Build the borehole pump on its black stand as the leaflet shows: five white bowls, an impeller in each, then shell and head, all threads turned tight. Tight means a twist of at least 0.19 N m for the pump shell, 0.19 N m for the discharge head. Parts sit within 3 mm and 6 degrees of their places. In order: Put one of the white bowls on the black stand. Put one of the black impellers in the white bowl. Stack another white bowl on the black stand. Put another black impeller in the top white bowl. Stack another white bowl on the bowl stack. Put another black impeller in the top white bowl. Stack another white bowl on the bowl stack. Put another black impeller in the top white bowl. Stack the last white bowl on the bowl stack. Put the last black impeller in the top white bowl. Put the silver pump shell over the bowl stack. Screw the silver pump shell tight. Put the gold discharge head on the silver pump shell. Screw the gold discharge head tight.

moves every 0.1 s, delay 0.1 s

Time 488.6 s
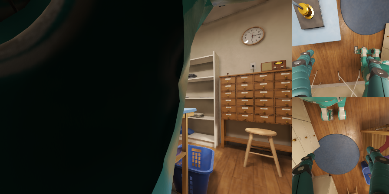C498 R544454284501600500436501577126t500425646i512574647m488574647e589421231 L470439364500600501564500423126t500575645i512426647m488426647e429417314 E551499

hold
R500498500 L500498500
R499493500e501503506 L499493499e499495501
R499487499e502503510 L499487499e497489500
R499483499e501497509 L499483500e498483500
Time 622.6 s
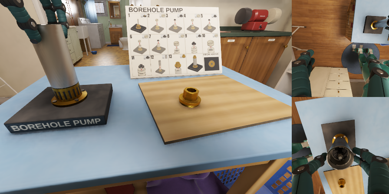C531 R451501321499600501472499596060t500460646i512538647m488538647e523444299 L367426269500600501599500514126t500575645i512426647m488426647e387405207 E492531

R500501500500444500500
R500500501500443500500e500502500
R500500500500444500500
R499500500501444500500
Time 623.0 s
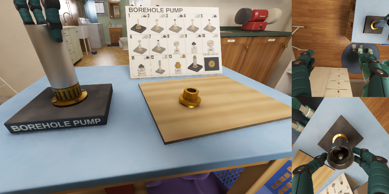C531 R451501321499600500409500542060t500460646i512538647m488538647e523446299 L367426269500600501599500514126t500575645i512426647m488426647e387405207 E492531

R499500500501443500500
R500500500500443500500e499502500
R500500500500444500500
R500500500500444501500
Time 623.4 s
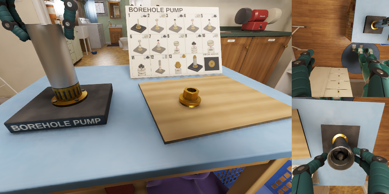C531 R451501321500600499409500458060t500460646i512538647m488538647e522447299 L367426269500600501599500514126t500575645i512426647m488426647e387405208 E492531

R499500500500444500500e499503499
R499500500501445500500
R499500499501453500500
R500500500500464500500t500504500i500496500m500496500e500500499
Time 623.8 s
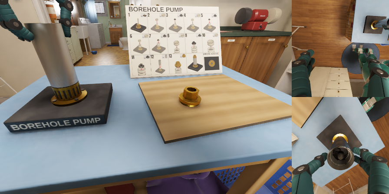C531 R451501320500600499467499406060t500460646i512538647m488538647e522448299 L367426269500600501599500514126t500575645i512426647m488426647e387405208 E492531

R501500500500480500500t500505500i500495500m500495500
Ri500495500m500495500
R500500500500499500500i500499500m500499500
Rt500510498i500493499m500493499
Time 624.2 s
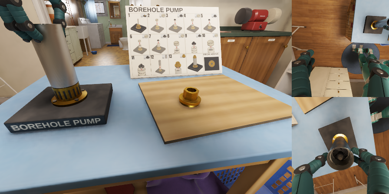C531 R451501320500600499485499401055t500463646i512535647m488535647e522448299 L367426269500600501599500514126t500575645i512426647m488426647e387405208 E492531

Rt500519495i500487497m500487497
R500500500500504500500t500523493i500483496m500483496
R500500500500521500500t500521494
R500500500500540500500t500521495i500483497m500483497
R500500500500550500500t500520495i500484497m500484497e501496500
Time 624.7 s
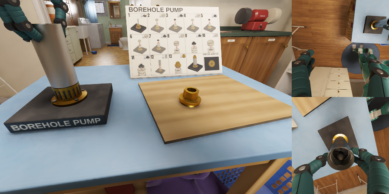C531 R451501321500600499455499411051t500465645i512534646m488534646e522449299 L367426269500600501599500514126t500575645i512426647m488426647e387405208 E492531

R500500500500554500500t500519495i500485497m500485497
R500500500500555500500t500518496
R500500500499555500500m500486497e501496500
R500500500499555500500i500486497
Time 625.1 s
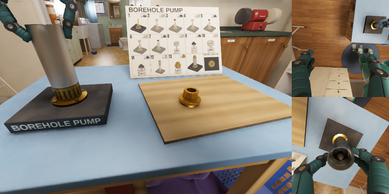C531 R451502321499600500407499463051t500465645i512534646m488534646e523447300 L367426269500600501599500514126t500575645i512426647m488426647e387405208 E492531

R500500501500555500500t500517496
R500500501500556500500
R500500501499556500500e500495499
R500500501499555500500
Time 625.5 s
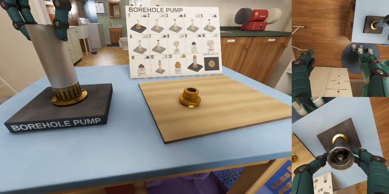C531 R451502320499600500411499545051t500465645i512534646m488534646e523446299 L367426269500600501599500514126t500575645i512426647m488426647e387405208 E492531

R501500501500555499500
R501500501500555499500e499496499
R501500500500555500500
R501500500500556500500e500494499
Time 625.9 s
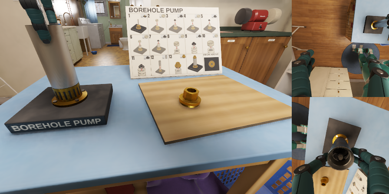C531 R451502320500600501474499597051t500465645i512533646m488533646e523444299 L367426269500600501599500514126t500575645i512426647m488426647e387405208 E492531

R501500501499556500500
R501500500499555500500
R501500500499553500500e498493498
R501500500499545499500
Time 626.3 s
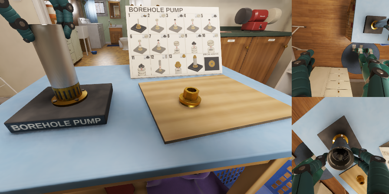C531 R451502320500600501563500578051t500465645i512533646m488533646e522442298 L367426269500600501599500514126t500575645i512426647m488426647e387405207 E492531

R501500500500536499500
R501500500500530500500
R501500500500525500500
R501500500500521500500
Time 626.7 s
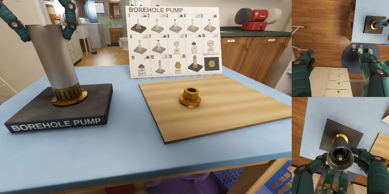C531 R451502320500600501589499545051t500465645i512533646m488533646e522441298 L367426269500600501599500514126t500575645i512426647m488426647e387405207 E492531

R501500500499518500500
R500500502500511500500t500520496i500485498m500487498
R500500503
hold
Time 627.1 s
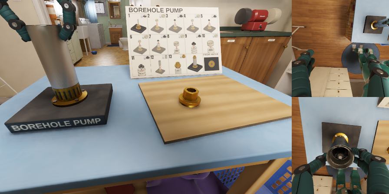C531 R451502320501600500596499528051t500465645i512534646m488532646e522441298 L367426269500600501599500514126t500575645i512426647m488426647e387405208 E492531

Rt500518496i500485497m500489498
Rt500514497i500489498m500492499
Rt500505500i500496500m500497500
Rt500499500i500501500m500501500
Rt500498500i500502500m500502500
Rt500497500i500504500m500503500
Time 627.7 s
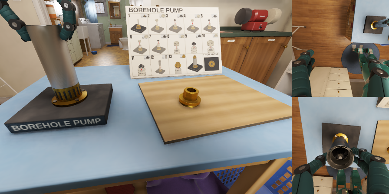C531 R451502320501600501596499527054t500462646i512535647m488533646e522441298 L367426269500600501599500514126t500575645i512426647m488426647e387405208 E492531

Rt500497500i500504500m500504500
hold
hold
R500498499t500500499m500502500
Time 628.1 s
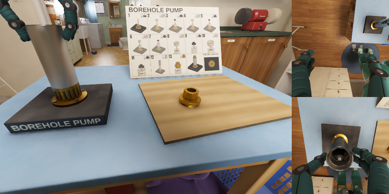C531 R451502320501600501597499526061t500459646i512538647m488537646e522441298 L367426269500600501599500514126t500575645i512426647m488426647e387405207 E492531

R500490499t500501500m500502500
R500479500t500504500i500496500m500498500
R503464501t500503500i500497500m500497500
R508454501500501500500t500510499i500492499m500491499e504475495
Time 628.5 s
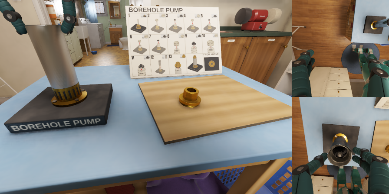C531 R451495320501600501597499526059t500461646i512537647m488537646e522436296 L367426269500600501599500514126t500575645i512426647m488426647e387405207 E492531

R523458501t500518496i500486497m500485497e522473501
R539471502500501500500t500519496i500485497m500485498e541479510
R549495503t500495501i500504501m500505501e552489515
R552518503499501500500m500510502e557501516
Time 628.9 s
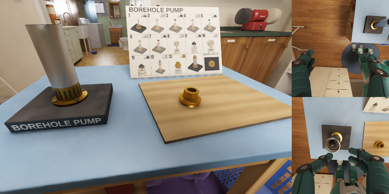C531 R467480321500600501597499525029t500478643i512524645m488524645e538427300 L367426269500600501599500514126t500575645i512426647m488426647e387405207 E492531

R551530503499502500500e553508514
R550533503e551510510
R549533502499501500500e549512506
R549533501499501500500e547513503
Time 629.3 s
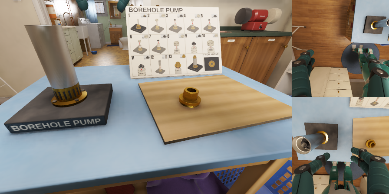C531 R486493322500600501597500523053t500464646i512535647m488534646e562432304 L367426269500600501599500514126t500575645i512426647m488426647e387405207 E492531

R549534502500502500500e545514500
R549534503e545515497
R549532502e541513494
R549533502499501499500e539514492
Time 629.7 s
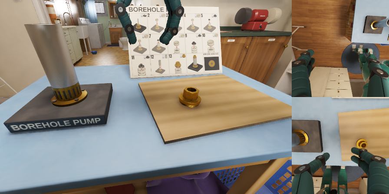C531 R508508323500600501598500521053t500464646i512535647m488535646e582437303 L367426269500600501599500514126t500575645i512426647m488426647e387405207 E492531

R547532502499502500500e537514490
R544532502e533512489
R533523502500501500500e526509490
R522514501
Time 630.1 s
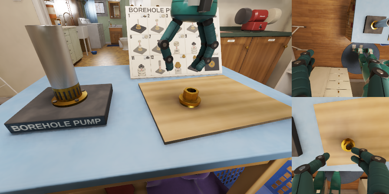C531 R528522324500600500598500519053t500464646i512535647m488535646e596443298 L367426269500600501599500514126t500575645i512426647m488426647e387405207 E492531

R511507500
hold
hold
hold
hold
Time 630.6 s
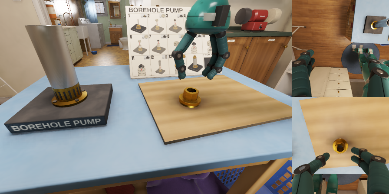C531 R532525324500600500598500518053t500464646i512535647m488535646e598444298 L367426269500600501599500514126t500575645i512426647m488426647e387405207 E492531

R500506500t500502500i500498500m500499500
R499513500500499500500t500509498i500493498m500493499
R499522500t500503500i500498500m500498500
R499527500500498500500t500510498i500492499m500492499
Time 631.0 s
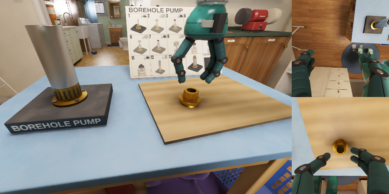C531 R532530324500600500598500519044t500470645i512531646m488531646e597447299 L367426269500600501599500514126t500575645i512426647m488426647e387405207 E492531

R500523500t500498501i500500501m500500501
R500515500t500503501i500497501m500497501
R500508499t500503501i500496500m500496500
Ri500495500m500495500
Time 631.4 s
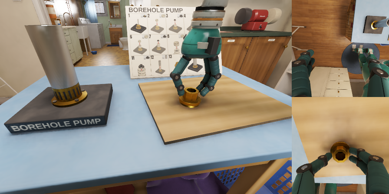C531 R532538324500600500598500521040t500472646i512528647m488528647e596451300 L367426269500600501599500514126t500575645i512426647m488426647e387405207 E492531

R500500500t500505500i500494500m500495500
Rt500501500i500495500m500495500
Ri500499500m500495500
Rt500505499i500497499m500497499
Rt500514496i500491497m500492498
